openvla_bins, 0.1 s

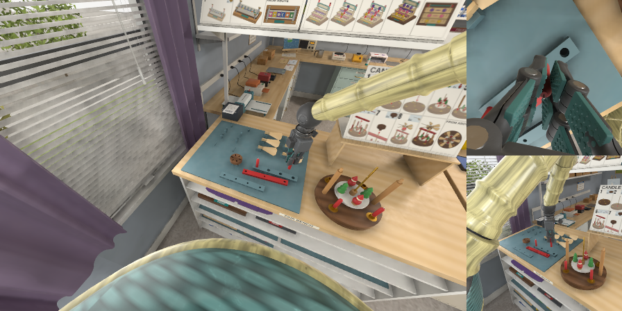R 262 21 727, 0 69 73, 18 71 -68, 8. Camera 661, 0 -69 -72

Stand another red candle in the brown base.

146 129 121 127 138 137 0
